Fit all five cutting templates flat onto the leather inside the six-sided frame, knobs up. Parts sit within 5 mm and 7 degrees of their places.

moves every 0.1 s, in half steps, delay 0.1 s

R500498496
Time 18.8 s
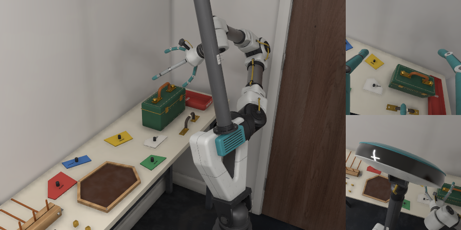C531 R494686651436562545560505579175t500404700i583548700m417548700e593674680

R502490494e496510506
R503474492502500502500e481510511
R505452492e473500510
R505436492e470490508
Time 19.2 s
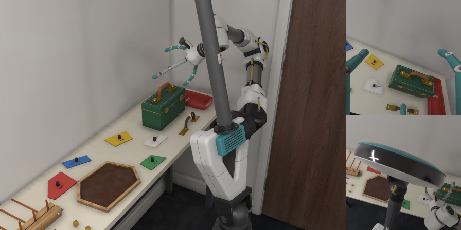C531 R494684650435561545560505580175t500404700i583548700m417548700e592674680

R504430494e474482502
R500434496e478480502
R496444500e486482499
R494460502500500498500e492488499
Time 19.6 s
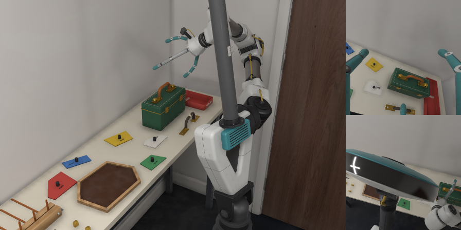C531 R495673650435561545560505580175t500404700i583548700m417548700e586670681

R494480502e492504505
hold
hold
R498496498
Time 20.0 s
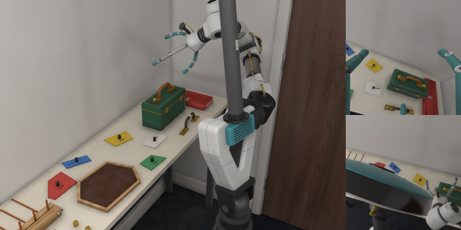C531 R494670651436562545560505580175t500404700i583548700m417548700e584668681

hold
hold
hold
B499503500
B497512500
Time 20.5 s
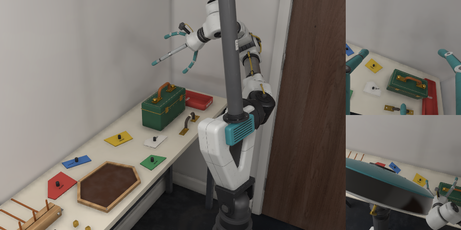C531 R494670651436562545560505580175t500404700i583548700m417548700e583669681

R497496492500500500500 B494524500
R493496486 B491535501
B488545501
B486553501
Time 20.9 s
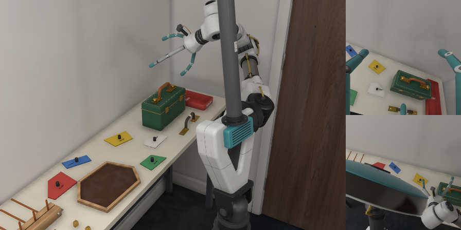C531 R491670646435562545560506580175t500404700i583548700m417548700e576668672

B484557501
B484560501
B484561501
B484559501
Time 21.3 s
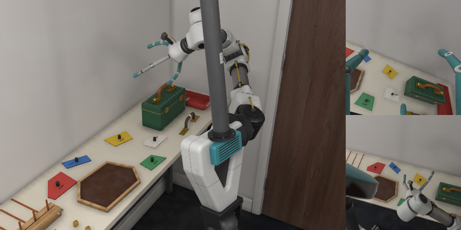C531 R475669619435562545560505580175t500404700i583548700m417548700e563667650

B484555501
B486550501
B489543501
B491534501
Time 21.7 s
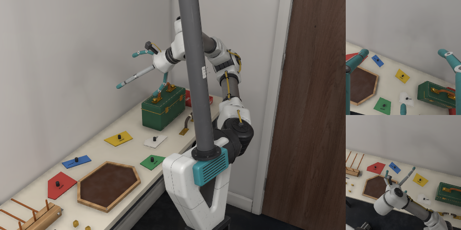C531 R463669596435562545560505580175t500404700i583548700m417548700e552669628

B494523501
B497512500
hold
hold
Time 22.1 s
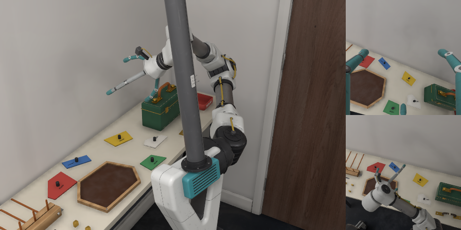C531 R457669586435562545560505580175t500404700i583548700m417548700e547669618

hold
hold
R495496492
hold
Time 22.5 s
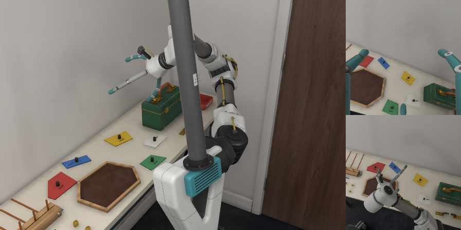C531 R458670588435562544560506580175t500404700i583548700m417548700e548669618

hold
hold
hold
R500500498
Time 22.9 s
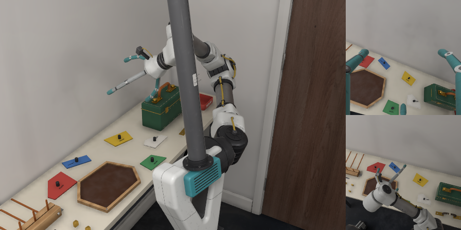C531 R457670587435562544560505580175t500404700i583548700m417548700e546669618

R499512508500506502500t500506500i495497500m505497500e524508500
R497526520502512504500t500512500i490494500m510494500e542506499
R497544536502518506500t500512500i490494500m510494500
R497556548504524506500t500511500i491495500m509495500e562512498
R500564556504528506500t500511500i490495500m510495500e552518500
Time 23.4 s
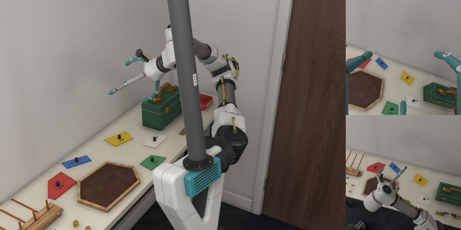C531 R457673590437560548564506577157t500415700i574542700m426542700e550669618

R502562558504530506500t500511500i490495500m510495500e540518501
R506558556504532506500t500511500i491495500m509495500
R506554556502532506500t500511500i491494500m509494500
R510550555502532504500t500511500i491494500m509494500e522506498
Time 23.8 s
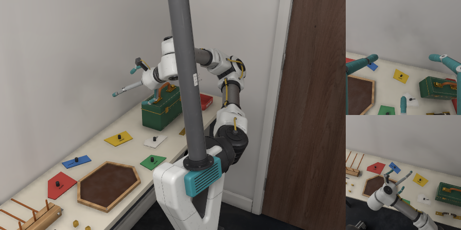C531 R458683601444557560575506565131t500429700i562536700m438536700e556671618

R512548555502532502500t500511500i490494500m510494500e526494494
R514544553500532500500t500511500i490494500m510494500e524490494
R515542549498532500500t500511500i490494500m510494500e514496497
R517540547496532498500t500511500i490494500m510494500e508496497
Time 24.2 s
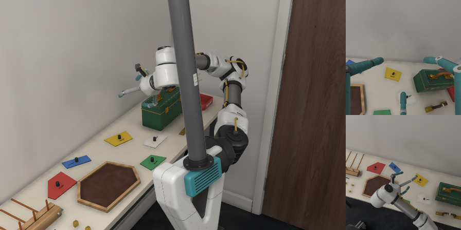C531 R460691610453556568585507553106t500441700i552530700m448530700e558671617

R517536545494532498500t500512500i490494500m510494500e506494498
R517534543492532497500t500512500i490494500m510494500e502488496
R517534543490530495500t500512500i489494500m511494500e508486495
R519534539488530495500t500503499i496498499m504498499e506482494
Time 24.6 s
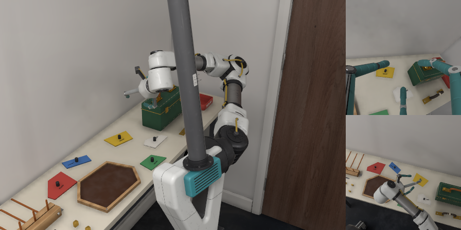C531 R464699620468559574594508534073t500458700i538522700m462522700e558669617

R518534535486528495500t500513497i484491496m516491496e506484494
R516534533484528495500t500503500i497498500m503498500e504484494
R516532531482526495500t500508499i490494499m510494499e506490496
R516532529480524495500t500496502i504503502m496503502e504498498
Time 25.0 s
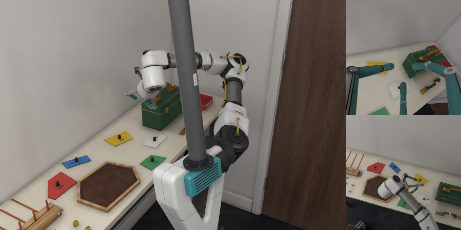C531 R468705626482565574598507518044t500471698i524514697m476514697e557665616

R516532527478524496500i503502501m497502501e502508502
R514534525478522496500t500496501
R512536525478522496500
R512536523476522498500
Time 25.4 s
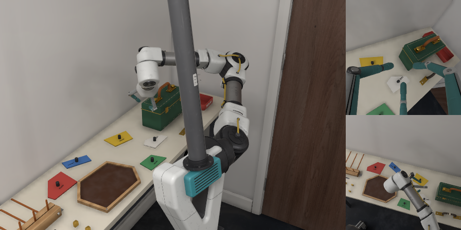C531 R471712631494574567600506503052t500467700i528516699m472516699e557665616

R514534521476520500500
R511534519474520500500
R511536519474518500500
R509536517474518500500
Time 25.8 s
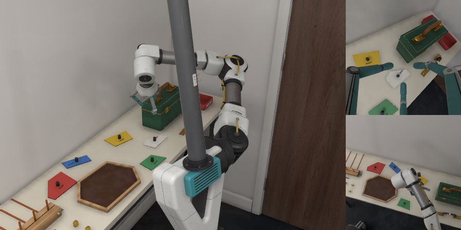C531 R473719635502583556599504491053t500467700i528517700m472517700e557669617

R509538515474518502500
R507538516474518502500
R507540514472516504500
R507540514472516504500
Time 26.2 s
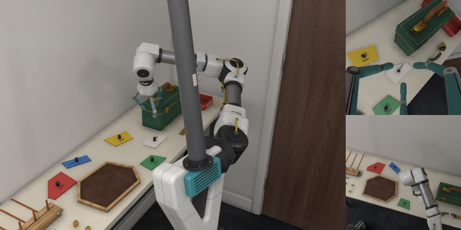C531 R475726637507590542598502480053t500467700i528517700m472517700e557673618

R509542513472516506500
R507542512472516506500
R507544510472514508500
R507544510472514508500
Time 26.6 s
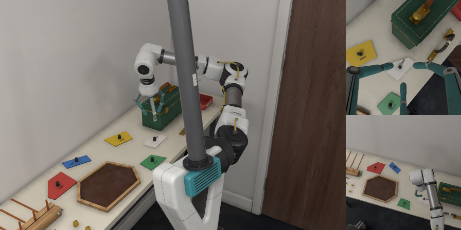C531 R476733638507596526596501471053t500467700i528517700m472517700e559677619

R505544510472514508500e518524501
R505544508474514508500
R502542506477512510500
R504534504481510509500
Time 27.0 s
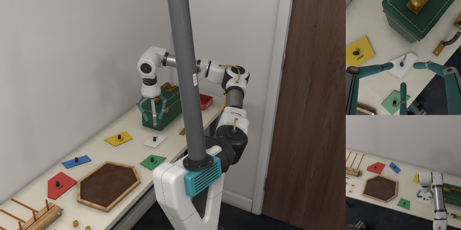C531 R477741639505599510593500463053t500467700i528517700m472517700e561681619

R502526502486508507500
R502514500490504505500
R500506498496502502500
hold
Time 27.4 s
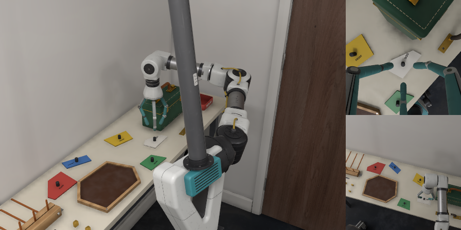C531 R477747640501600501591500459053t500467700i528517700m472517700e563684619

hold
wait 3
R500496494
R499494492
hold
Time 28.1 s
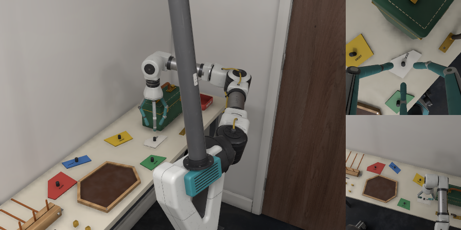C531 R477747639500600500591500458053t500467700i528517700m472517700e563685619

hold
hold
R500508498t500502500i499499500m502499500
R500520498t500507500i494496500m506496500
R500530498t500512500i490494500m510494500
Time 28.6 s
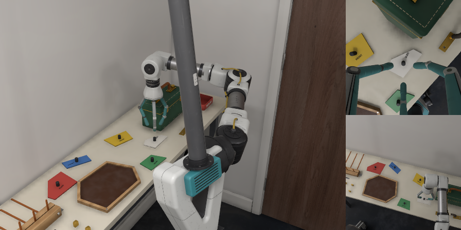C531 R477747639500600500591500458053t500467700i528516700m472516700e563685619

R500536498t500503499i496498499m503498499
R500536496t500507498i491495497m509495497
R500538496t500503500i497499500m503498500
R500538498t500504500i496498500m504498500
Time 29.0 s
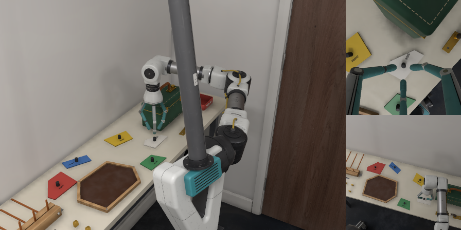C531 R477753639500600500591500458035t500475699i520512698m480512698e564687619

R500538498t500506499i493496499m507496499
R502538498t500502501i499499501m501500501
R502536496t500502500i498499500m503499500
R500530496t500498502i502501502m498501502
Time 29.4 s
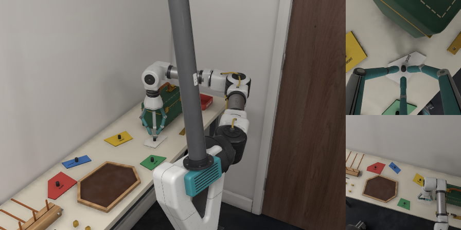C531 R477760639500600500591500458019t500483698i513508698m487508698e564689619

R500522496t500504501i497498501m503498501
R500514498
R500504498t500506500i496497500m504497500
Rt500507500i495497500m505497500
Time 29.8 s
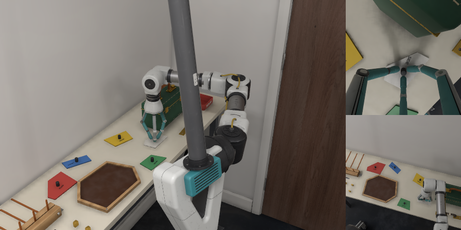C531 R477764639500600500591500458017t500485700i513507700m487507700e564691619

Rt500507500i495497500m505497500
Rt500502499i498499499m502499499
R500496496t500506497i492495496m508495496
R500484496t500511495i485491493m514491493
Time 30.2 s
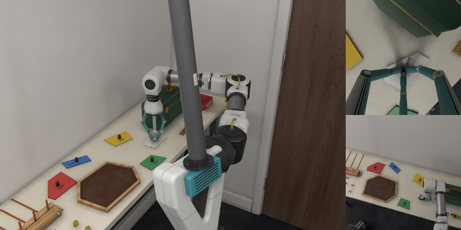C531 R477764639500600500591500458011t500489701i511506701m490506701e564691619

R498468494500502500500t500515494i482489492m518489492
R492450478500514500500
R485442459500530500500
R475450432500550500500e488476501
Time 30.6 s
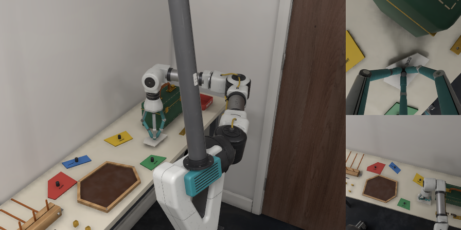C531 R477761638500600500590500457008t500490699i510506699m491506699e564690619

R466466412500568500500i482490492
R461482399500578500500
R458492393500582500500
R458496389500584500500
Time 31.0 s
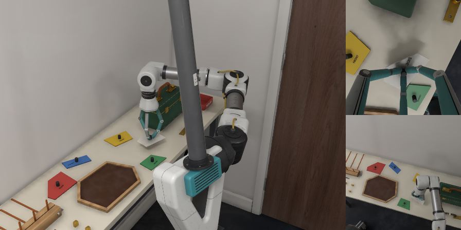C531 R472755626500600500571500430008t500490699i509506699m491506699e561686620

R458496389498586500500
R458498389498586500500
R458498389498586500500
R458498389500586500500e440486502
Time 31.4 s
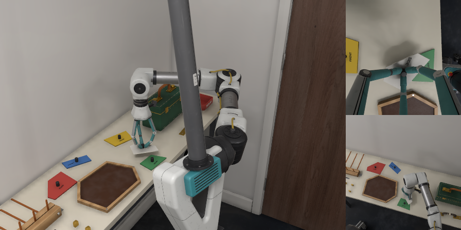C531 R465754608500600500531500405008t500490699i509506699m491506699e553685621

R460496391500586500500e434482499
R460496393500584500500e432482497
R461498397500580500500e429484495
R465502406500572500500
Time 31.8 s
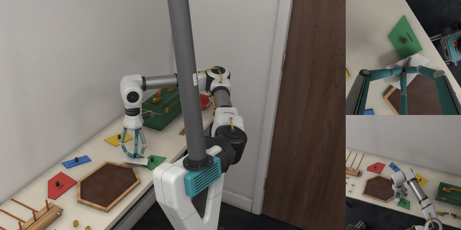C531 R458754591500600500483500401008t500490699i509506699m491506699e541682621

R470506420498562500500
R478514439498548500500
R485520459498532500500
R492518476500518500500
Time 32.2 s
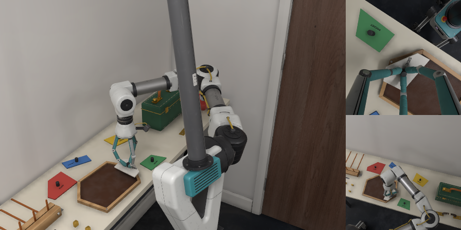C531 R453755578500600500452500412008t500490699i509506699m491506699e530680619

Rt500512496m518490492
hold
hold
hold
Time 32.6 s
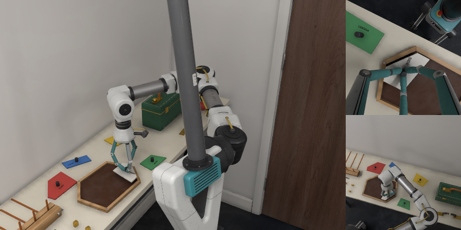C531 R452758575500600500442500418008t500490699i509506699m491506699e528681619

R498504498498502502500
R498512498
R498516498
R500518498
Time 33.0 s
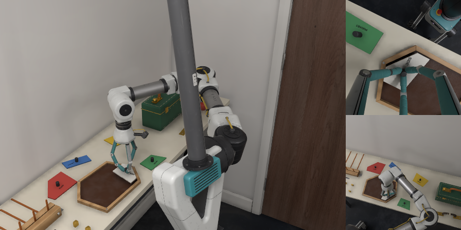C531 R451759575499600499442499419008t500490699i509506699m491506699e528682619

R500516498
R502520498t500510496i486492494m514491494
R504522500
R506522502
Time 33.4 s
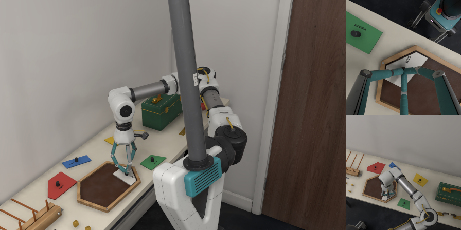C531 R451760574499600499442499419002t500494697i506504698m494505698e528682620

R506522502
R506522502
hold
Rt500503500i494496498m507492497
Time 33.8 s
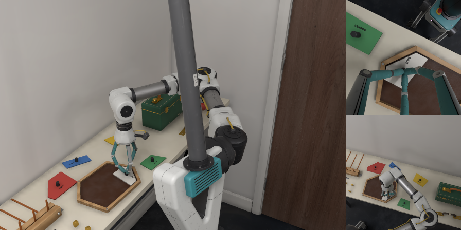C531 R452760575499600499442498419002t500495696i506504697m494508698e529683620

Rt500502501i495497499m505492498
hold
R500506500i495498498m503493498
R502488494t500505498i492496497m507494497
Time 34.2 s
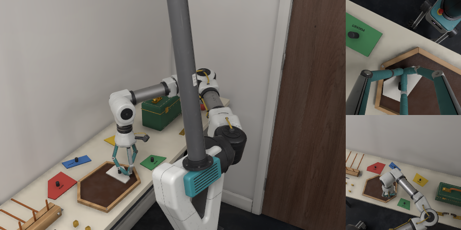C531 R452764575500600499442499419000t500494698i506503698m496504698e529684620

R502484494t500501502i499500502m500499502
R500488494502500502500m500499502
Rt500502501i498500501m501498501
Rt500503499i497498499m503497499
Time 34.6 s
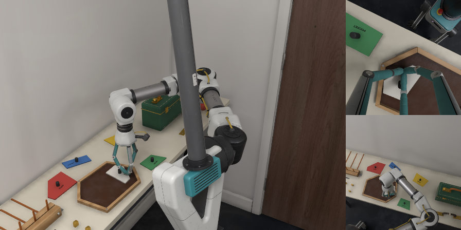C531 R452762575499600500442499419001t500494700i506503700m495504700e529683620

Rt500509497i489494496m510493496
R500496498t500506498i493496497m506496497
R500484498t500500498i498499498m501498498
R496470498500498500500t500491499i506504499m493503499
R480462503500488498500t500486500i512507500m488506500
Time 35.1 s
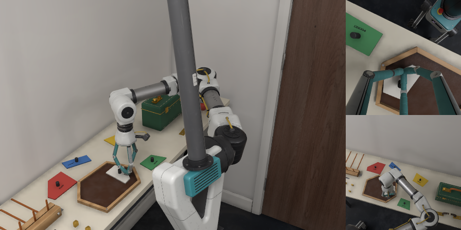C531 R452761575499600500442499419000t500495700i506503700m495504699e529683620

R465462509502476498500t500487501m488507501
R455472511502470498500m492504501
R455484511502470498500
R468492506
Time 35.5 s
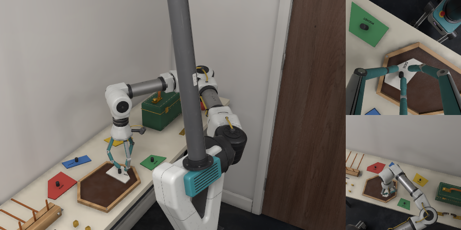C531 R448755576499600500450500413026t500480700i517510700m483510700e526681619

hold
R494498498500496500500
hold
hold
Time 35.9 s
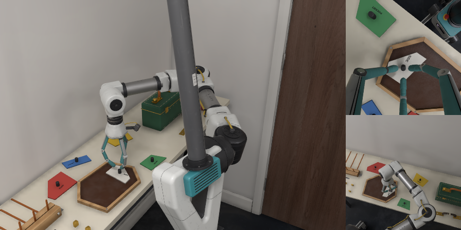C531 R444755577500600500458500409027t500480700i517510700m482510700e522680618

hold
R500510498
R500522498t500501500i498499500m501499500
R500532500500498502500i499500500m501500500
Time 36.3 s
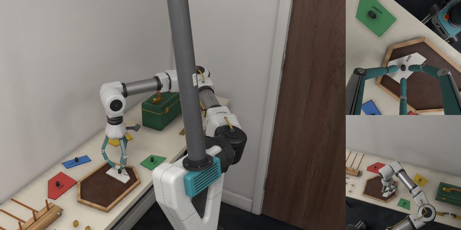C531 R444756577500600500458500409027t500480700i517510700m482510700e522681618

R500534500t500503500i497499500m503499500
R502530498t500505500i495497500m505498500
R500522496500500500500t500505500
R500514496t500505500i495497500m504497500
